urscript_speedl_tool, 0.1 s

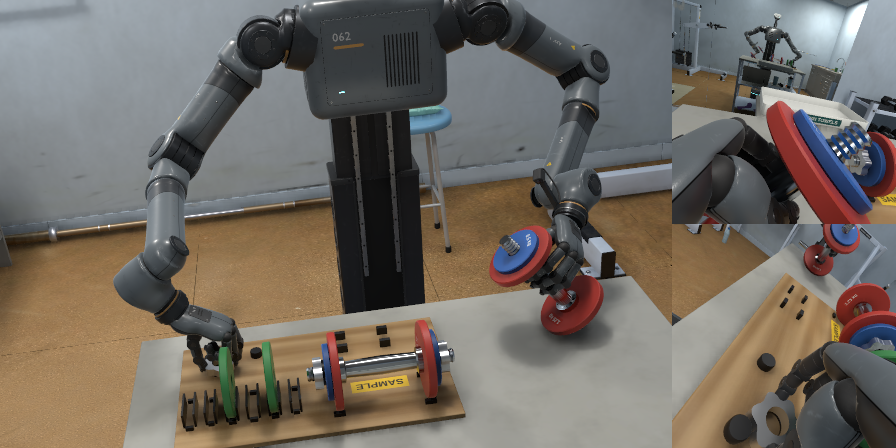R -295 904 1243, 0 100 1, 100 0 0, 24, tips 15 17 123, 26 71 125, 6 44 72, -13 40 64. L 280 814 1310, -74 60 -29, -29 11 95, 6, tips 15 -35 122, 24 -57 124, 6 -57 123, -14 -63 120. Base. Camera 1775, -4 46 89, 100 9 0

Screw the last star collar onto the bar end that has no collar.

speedl(in_tool([0.013, 0.020, -0.063, 0.10, 0.00, 0.13]), a=5) # right
rq_move(231) # right
set_thumb([0.005, 0.021, -0.008]) # right
set_index([-0.001, -0.019, -0.008]) # right
set_middle([0.000, 0.000, -0.009]) # right
set_ring([0.000, 0.000, -0.009]) # right
speedl(in_tool([0.000, 0.000, 0.000, 0.00, 0.00, 0.00]), a=5) # left
rq_move(255) # left
set_thumb([0.000, 0.000, 0.000]) # left
set_index([0.000, 0.000, 0.000]) # left
set_middle([0.000, 0.000, 0.000]) # left
set_ring([0.000, 0.000, 0.000]) # left
set_base([0.000, 0.000, 0.00])
